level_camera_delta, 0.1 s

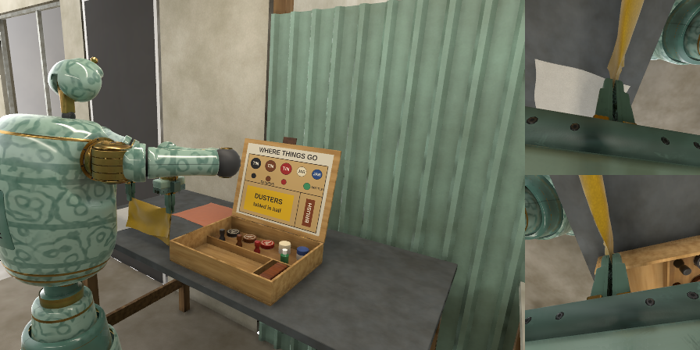R -327 437 1211, 0 100 -1, 59 1 81, 3. L -523 438 1349, -1 100 1, -58 0 -81, 3. Base. Camera 599, 1 23 97, 100 -4 0

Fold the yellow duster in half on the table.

R500500500500500500498 L500500500500500500498 B500500500
